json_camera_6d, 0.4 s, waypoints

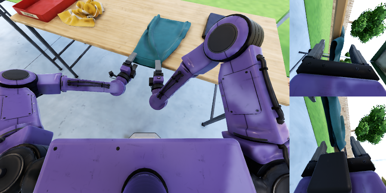R 69 -163 618, 1 -89 46, 1 -46 -89, 79. L -61 -214 643, 38 -82 43, 1 -46 -89, 79. Base. Head 0 64. Camera 483, 0 -44 -90
{"right": {"position": [0.069, -0.163, 0.618], "rotation": [-1.000, -0.015, -0.007, 0.014, -0.462, -0.887], "gripper": 0.079}, "left": {"position": [-0.061, -0.214, 0.643], "rotation": [-0.924, -0.344, 0.166, 0.013, -0.463, -0.886], "gripper": 0.079}, "base": [0.000, 0.000, 0.000], "head": [-0.001, 1.120]}

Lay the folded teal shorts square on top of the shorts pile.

{"right": {"position": [0.070, -0.173, 0.622], "rotation": [-1.000, -0.003, -0.004, 0.006, -0.462, -0.887], "gripper": 0.079}, "left": {"position": [-0.057, -0.222, 0.645], "rotation": [-0.930, -0.332, 0.158, 0.015, -0.464, -0.885], "gripper": 0.079}, "base": [0.000, 0.000, 0.001], "head": [0.000, 1.118]}
